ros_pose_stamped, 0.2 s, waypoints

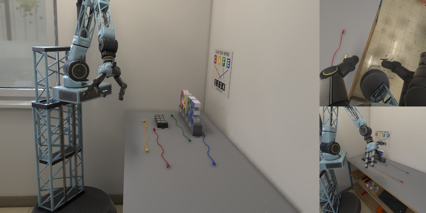R 495 -253 317, 31 -37 -88, -69 -72 6, 61, tips 0 -52 176, 30 125 157, 0 33 161, -30 125 157. Base. Camera 1334 -1477 630, -41 88 -24, 90 43 4
pose: {position: {x: 0.4950, y: -0.2527, z: 0.3166}, orientation: {x: 0.902, y: -0.354, z: 0.218, w: 0.119}}
gripper: {position: 0.0613}
thumb: {thumb_x: 0.0000, thumb_y: -0.0518, thumb_z: 0.1758}
index: {index_x: 0.0303, index_y: 0.1248, index_z: 0.1566}
middle: {middle_x: 0.0000, middle_y: 0.0328, middle_z: 0.1610}
ring: {ring_x: -0.0303, ring_y: 0.1248, ring_z: 0.1566}
base: {forward: 0.0000, left: 0.0000, turn_left: 0.000}

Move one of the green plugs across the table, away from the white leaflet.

pose: {position: {x: 0.5270, y: -0.2027, z: 0.2913}, orientation: {x: 0.910, y: -0.339, z: 0.218, w: 0.097}}
gripper: {position: 0.0431}
thumb: {thumb_x: 0.0000, thumb_y: -0.0405, thumb_z: 0.1635}
index: {index_x: 0.0303, index_y: 0.1254, index_z: 0.1566}
middle: {middle_x: 0.0000, middle_y: 0.0248, middle_z: 0.1602}
ring: {ring_x: -0.0303, ring_y: 0.1245, ring_z: 0.1570}
base: {forward: 0.0001, left: 0.0000, turn_left: 0.000}
